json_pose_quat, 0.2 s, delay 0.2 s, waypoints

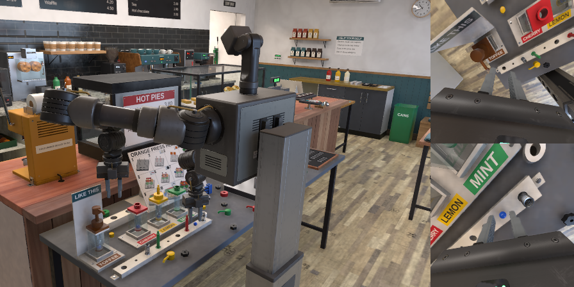R 337 -48 50, 0 0 -100, -44 -90 0, 32. L 403 322 273, 0 1 -100, -63 -78 -1, 28. Base. Camera -676 1013 856, 62 -73 -29, -75 -66 3
{"right": {"position": [0.337, -0.048, 0.050], "rotation": [0.001, -0.974, 0.226, 0.002], "gripper": 0.032}, "left": {"position": [0.403, 0.322, 0.273], "rotation": [0.003, -0.943, 0.331, 0.000], "gripper": 0.028}, "base": [0.000, 0.000, 0.000]}

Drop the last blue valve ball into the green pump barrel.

{"right": {"position": [0.335, -0.046, 0.034], "rotation": [0.000, -0.974, 0.226, -0.003]}, "left": {"rotation": [-0.001, -0.944, 0.330, 0.000]}, "base": [0.000, 0.000, -0.001]}
